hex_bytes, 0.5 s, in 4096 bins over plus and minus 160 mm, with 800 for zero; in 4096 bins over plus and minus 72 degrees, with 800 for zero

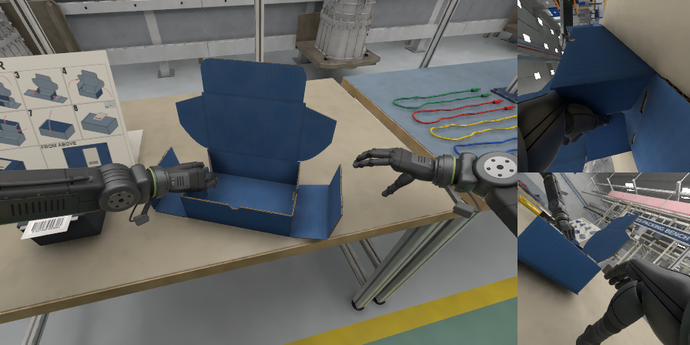R 255 398 382, -52 81 28, -72 -59 37, 81, tips 13 -11 103, 17 89 104, 3 88 106, -11 87 103, -24 84 88. L -130 432 415, 21 58 79, -98 16 15, 0, tips 14 -52 100, 13 -61 105, 5 -39 54, -9 -36 47, -18 -35 42. Base. Head 0 45. Camera 472, 0 70 71, 100 0 0

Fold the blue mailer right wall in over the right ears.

B7181B9047B17AC88333780189580E7FE76F80C80176B7F67FF76B8068077958338007FC7FB800800800FFF800800800800800800800800800800800800800800800800800800800800
